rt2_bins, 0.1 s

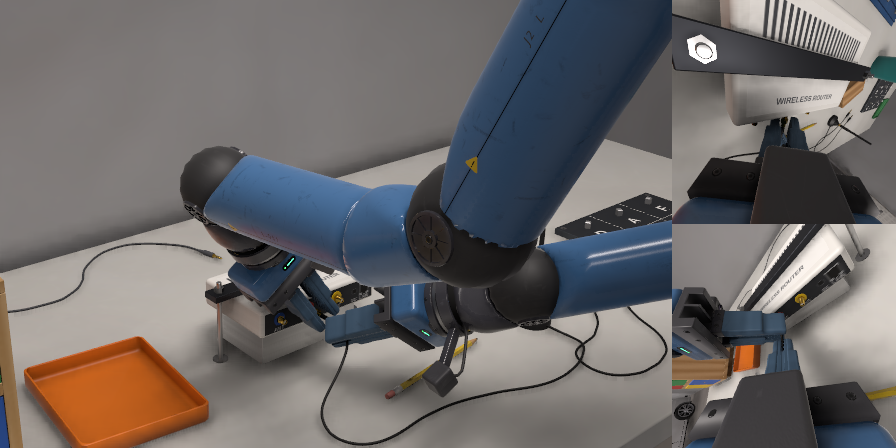R 509 115 60, 79 41 -45, 4 -76 -64, 3. L 544 118 70, 2 -58 -81, 3 -81 58, 13. Camera -247 748 611, 71 -59 -39, -63 -78 3

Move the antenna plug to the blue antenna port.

0 128 128 128 128 128 128 255 128 129 128 125 128 129 254
